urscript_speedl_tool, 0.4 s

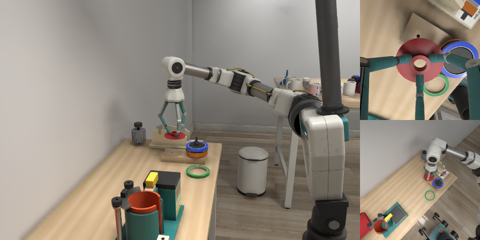R -30 457 1266, -1 100 1, 98 1 -21, 33, tips 0 -22 198, 19 12 198, -21 12 198. Base. Camera 596, 0 30 95, 100 2 0

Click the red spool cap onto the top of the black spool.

speedl(in_tool([0.054, 0.154, 0.003, 0.00, 0.00, 0.00]), a=5)
rq_move(229)
set_thumb([0.000, -0.003, 0.003])
set_index([0.003, -0.001, 0.000])
set_middle([0.000, 0.000, 0.000])
set_base([0.000, 0.000, 0.000])
